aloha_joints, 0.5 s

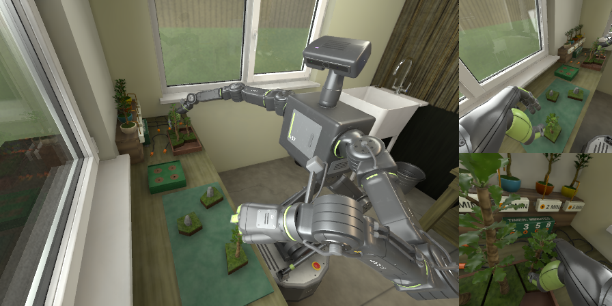R joints 72 72 -91 41 128 -36 -4, 518 -678 66, 26 32 -91, 79 -62 1, 6, tips 14 35 125, 24 54 125, 6 58 125, -10 43 55, -22 42 50. L joints 57 64 -24 98 105 -87 10, 446 282 293, -20 -42 -88, -87 49 -3, 27, tips 15 -26 124, 24 -67 125, 6 -68 125, -10 -40 66, -21 -39 60. Torso joints 310. Base. Camera 624 546 707, -31 -76 -58, -93 36 3
[0.998, 1.116, -0.424, 1.715, 1.838, -1.515, 0.183, 0.28, 0.015, -0.026, 0.124, 0.024, -0.067, 0.125, 0.006, -0.068, 0.125, -0.010, -0.040, 0.066, -0.021, -0.039, 0.060, 1.264, 1.262, -1.592, 0.710, 2.232, -0.634, -0.065, 0.06, 0.014, 0.035, 0.125, 0.024, 0.054, 0.125, 0.006, 0.058, 0.125, -0.010, 0.043, 0.055, -0.022, 0.042, 0.050, 0.310, 0.000, 0.000, 0.000]

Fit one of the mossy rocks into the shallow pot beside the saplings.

[0.998, 1.116, -0.424, 1.715, 1.838, -1.515, 0.183, 0.28, 0.015, -0.026, 0.124, 0.024, -0.068, 0.125, 0.006, -0.068, 0.125, -0.010, -0.040, 0.065, -0.021, -0.039, 0.060, 1.256, 1.274, -1.545, 0.632, 2.270, -0.707, -0.153, 0.29, 0.015, 0.026, 0.124, 0.023, 0.069, 0.125, 0.006, 0.068, 0.125, -0.010, 0.041, 0.063, -0.021, 0.039, 0.057, 0.310, 0.000, 0.000, 0.000]
